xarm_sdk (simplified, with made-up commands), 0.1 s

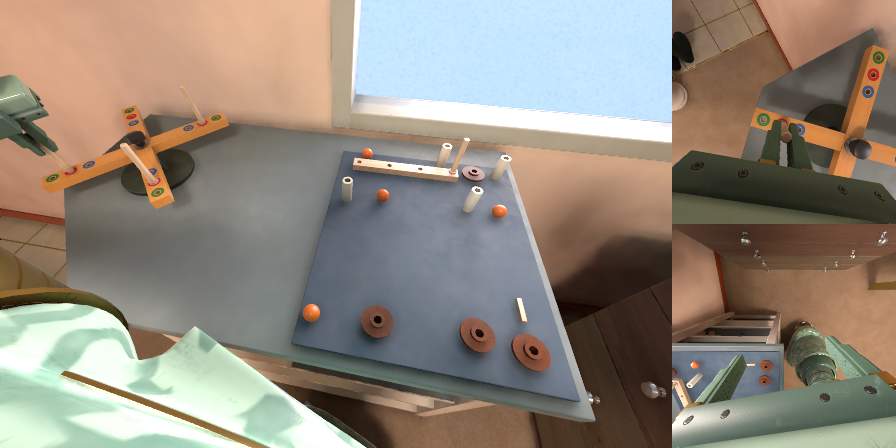R 389 -363 257, 0 1 -100, -84 -54 0, 110. L 260 723 132, 17 30 -94, 92 -38 5, 10. Base. Head 30 52. Camera 171 37 432, 53 31 -79, 50 -87 0
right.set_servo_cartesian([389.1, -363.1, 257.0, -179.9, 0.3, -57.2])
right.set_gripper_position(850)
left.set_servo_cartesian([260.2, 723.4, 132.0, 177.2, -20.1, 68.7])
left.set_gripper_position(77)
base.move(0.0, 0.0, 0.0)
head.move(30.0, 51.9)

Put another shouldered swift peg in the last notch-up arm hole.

right.set_servo_cartesian([389.6, -362.1, 257.3, -179.9, 0.2, -57.2])
left.set_servo_cartesian([259.8, 724.3, 124.8, 177.4, -19.7, 68.7])
left.set_gripper_position(0)
base.move(0.0, 0.1, 0.0)
